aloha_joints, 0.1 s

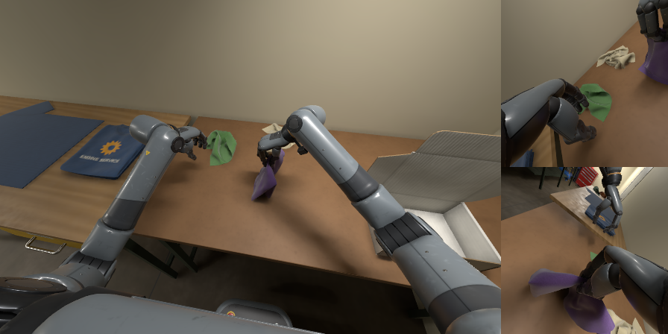R joints 45 23 -35 90 67 -80 -34, 583 17 134, 1 0 -100, 10 99 0, 0, tips 16 37 125, 24 53 126, 6 53 126, -13 48 121. L joints 10 32 -4 115 33 -74 6, 589 283 149, 13 -4 -99, -96 26 -13, 41, tips 17 -18 124, 26 -75 124, 6 -76 125, -15 -75 121. Torso joints 713. Base. Head 9 49. Camera 127 12 625, 65 10 -75, 15 -99 0
[0.182, 0.567, -0.067, 2.015, 0.581, -1.297, 0.113, 0.42, 0.017, -0.018, 0.124, 0.026, -0.075, 0.124, 0.006, -0.076, 0.125, -0.015, -0.075, 0.121, 0.790, 0.393, -0.602, 1.569, 1.171, -1.394, -0.590, 0.00, 0.016, 0.037, 0.125, 0.024, 0.053, 0.126, 0.006, 0.053, 0.126, -0.013, 0.048, 0.121, 0.713, 0.000, 0.000, 0.000, 0.151, 0.852]

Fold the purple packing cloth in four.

[0.181, 0.567, -0.068, 2.015, 0.580, -1.297, 0.113, 0.42, 0.017, -0.018, 0.124, 0.026, -0.075, 0.124, 0.006, -0.076, 0.125, -0.016, -0.075, 0.121, 0.779, 0.422, -0.570, 1.642, 1.167, -1.424, -0.506, 0.00, 0.021, 0.072, 0.109, 0.022, 0.033, 0.117, 0.006, 0.041, 0.120, -0.012, 0.048, 0.121, 0.713, 0.000, 0.000, 0.000, 0.151, 0.852]
